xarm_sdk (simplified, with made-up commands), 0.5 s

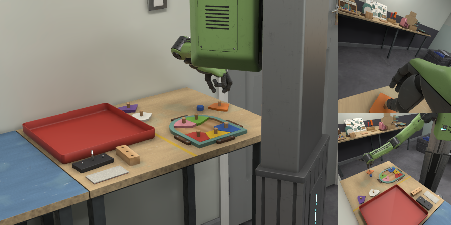R 337 -636 78, -2 -27 -96, -96 -27 10, 23, tips 15 28 124, 24 66 125, 6 66 125, -10 40 66. Base. Camera -421 1236 727, 43 -83 -34, -89 -45 -4
arm.set_servo_cartesian([337.5, -636.0, 77.6, 174.1, -14.5, -72.5])
arm.set_gripper_position(202)
arm.move_thumb(14.8, 27.9, 124.4)
arm.move_index(24.2, 65.8, 125.2)
arm.move_middle(6.1, 65.6, 125.4)
arm.move_ring(-9.8, 40.3, 66.0)
base.move(0.0, 0.0, 0.0)

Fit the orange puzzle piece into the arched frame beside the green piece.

arm.set_servo_cartesian([338.2, -636.7, 48.4, 176.4, -14.5, -72.6])
arm.set_gripper_position(199)
arm.move_thumb(15.0, 27.8, 124.4)
arm.move_index(24.1, 65.8, 125.2)
arm.move_middle(6.1, 65.7, 125.4)
arm.move_ring(-9.8, 40.7, 66.0)
